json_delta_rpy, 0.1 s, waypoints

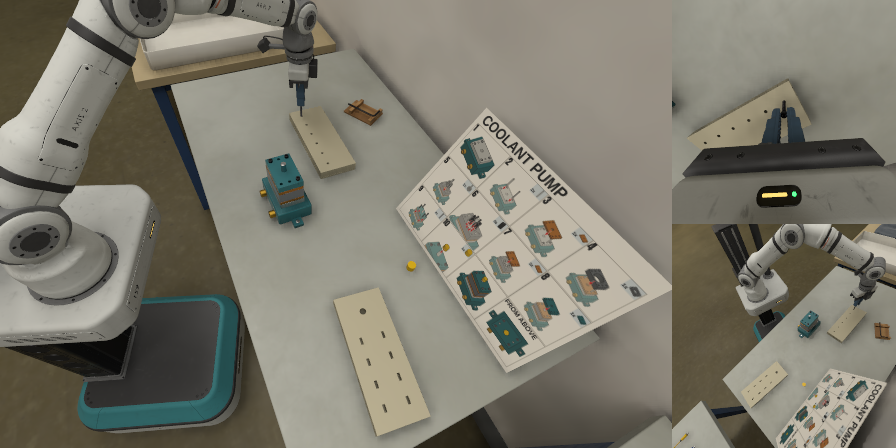R 528 468 82, 0 0 -100, 9 100 0, 9. Base. Camera 526 -362 693, 9 56 -83, 100 -8 5

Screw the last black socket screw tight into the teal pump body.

{"arm": {"position": {"x": 0.0, "y": 0.0, "z": 4.0}, "rotation": {"roll": 0.1, "pitch": -0.1, "yaw": 0.0}, "grip": 0.00}, "base": {"forward": -0.2, "left": 0.0, "turn_left": 0.0}}
